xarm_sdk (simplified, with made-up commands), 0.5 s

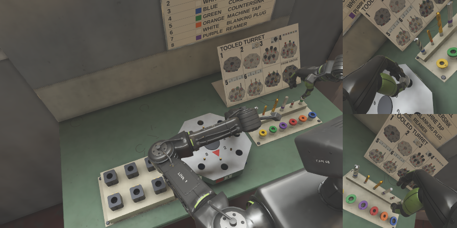R 433 -308 200, 0 0 -100, 100 0 0, 48, tips 15 15 124, 24 78 125, 6 78 125, -10 40 66, -22 39 59. L 417 -37 114, 0 0 -100, -96 27 0, 9, tips 15 -34 124, 24 -58 125, 6 -57 125, -10 -43 56, -22 -42 51. Base. Camera -42 339 929, 61 -15 -78, -34 -93 -10
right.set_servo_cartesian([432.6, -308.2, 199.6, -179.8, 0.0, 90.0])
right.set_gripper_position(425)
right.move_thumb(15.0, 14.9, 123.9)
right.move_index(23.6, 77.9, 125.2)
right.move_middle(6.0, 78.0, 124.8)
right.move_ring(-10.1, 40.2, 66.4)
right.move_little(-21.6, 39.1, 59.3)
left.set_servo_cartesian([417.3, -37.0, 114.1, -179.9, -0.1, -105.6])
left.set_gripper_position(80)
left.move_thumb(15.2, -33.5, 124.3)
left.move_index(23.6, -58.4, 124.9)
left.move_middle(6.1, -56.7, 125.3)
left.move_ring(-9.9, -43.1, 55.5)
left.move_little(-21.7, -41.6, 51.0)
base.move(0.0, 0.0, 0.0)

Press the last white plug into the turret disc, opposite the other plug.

right.set_servo_cartesian([432.3, -308.4, 199.8, -179.7, 0.0, 90.0])
right.move_thumb(15.1, 14.8, 123.9)
right.move_index(23.6, 78.2, 124.9)
right.move_middle(5.9, 78.1, 124.9)
right.move_ring(-10.1, 40.3, 66.5)
right.move_little(-20.8, 38.7, 59.4)
left.set_servo_cartesian([416.7, -37.7, 109.7, -179.9, -0.1, -105.6])
left.set_gripper_position(0)
left.move_thumb(15.6, -49.5, 119.1)
left.move_index(22.7, -51.4, 122.6)
left.move_middle(5.7, -48.5, 121.3)
left.move_ring(-10.3, -42.7, 55.7)
left.move_little(-21.3, -41.6, 51.4)
